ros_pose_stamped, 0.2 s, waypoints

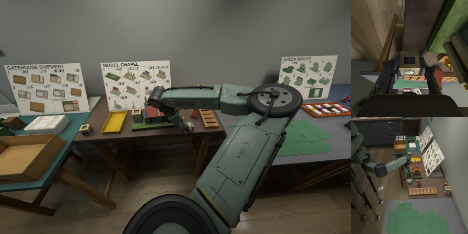R 668 -101 870, 7 -52 -85, 99 14 0, 44. Base. Head -5 43. Camera 239 -7 1346, 73 -7 -68, -9 -100 0
pose: {position: {x: 0.6678, y: -0.1014, z: 0.8703}, orientation: {x: 0.631, y: 0.725, z: -0.180, w: 0.207}}
gripper: {position: 0.0435}
base: {forward: 0.0000, left: 0.0000, turn_left: 0.000}
head: {pan: -0.089, tilt: 0.746}

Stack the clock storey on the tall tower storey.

pose: {position: {x: 0.6677, y: -0.1024, z: 0.8843}, orientation: {x: 0.631, y: 0.726, z: -0.180, w: 0.207}}
gripper: {position: 0.0338}
base: {forward: 0.0002, left: 0.0000, turn_left: 0.000}
